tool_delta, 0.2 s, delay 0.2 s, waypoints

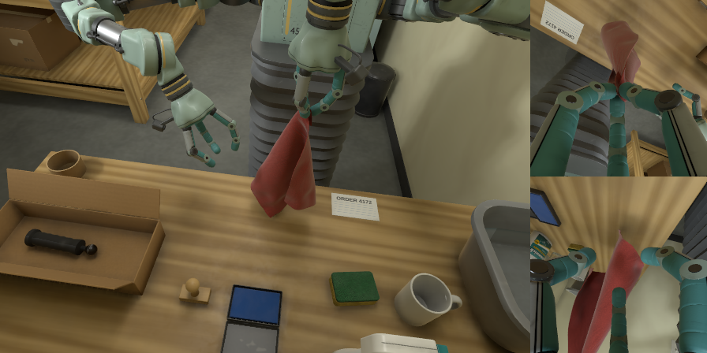R -74 497 501, 51 82 -27, 49 -1 87, 56, tips 0 -36 147, 31 18 147, -31 18 147. L 97 324 447, 0 100 0, -58 0 -82, 5, tips 0 9 147, 8 -7 147, -9 -7 147. Camera 676, 5 75 65, 100 -6 0

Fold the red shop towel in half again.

R455506514499468497500t500500500i500500500m500500500 L515489490500500534496t500495498i501502500m500502500
